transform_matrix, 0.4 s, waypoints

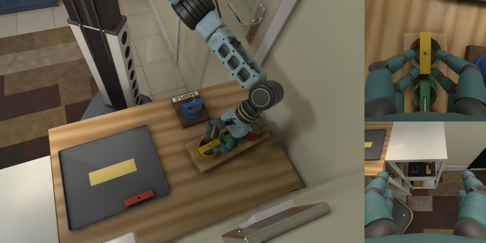R 391 -289 248, 60 48 -65, 59 -81 -5, 112, tips 19 -66 131, 19 66 131, -19 66 131, -19 -66 131. L 263 589 97, 32 -33 -89, -72 -69 0, 32, tips 19 25 131, 19 -24 131, -19 -18 133, -19 18 133. Base. Camera 546 514 734, -45 -7 -89, -27 96 6
right matrix: 0.542 0.591 0.598 0.391 0.354 -0.805 0.475 -0.289 0.762 -0.046 -0.646 0.248; gripper: 0.112; thumb: 0.019 -0.066 0.131; index: 0.019 0.066 0.131; middle: -0.019 0.066 0.131; ring: -0.019 -0.066 0.131
left matrix: 0.616 -0.721 0.317 0.263 -0.642 -0.693 -0.329 0.589 0.457 -0.001 -0.890 0.097; gripper: 0.032; thumb: 0.019 0.025 0.131; index: 0.019 -0.024 0.131; middle: -0.019 -0.018 0.133; ring: -0.019 0.018 0.133
base: 0.000 0.000 0.000

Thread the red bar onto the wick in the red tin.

right matrix: 0.543 0.591 0.597 0.392 0.354 -0.805 0.476 -0.289 0.762 -0.048 -0.646 0.248
left matrix: 0.615 -0.722 0.318 0.284 -0.643 -0.692 -0.329 0.571 0.457 -0.002 -0.889 0.140; gripper: 0.033; middle: -0.019 -0.026 0.132; ring: -0.019 0.026 0.132
base: 0.000 0.000 -0.001
